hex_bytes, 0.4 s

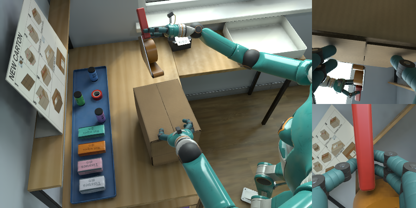R -61 773 956, -98 -13 -16, -21 68 70, 16, tips 0 -16 144, 12 17 147, -12 17 146. L 51 892 529, -16 62 77, -96 9 -27, 78, tips 0 48 145, 12 -47 146, -12 -48 147. Base. Camera 1144, -2 81 58, 100 2 0

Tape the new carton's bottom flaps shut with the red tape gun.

6CD9DC7E9787835A46FE58008008008008008008008008008008008008008008005A280081A80E800800800800800800800800800
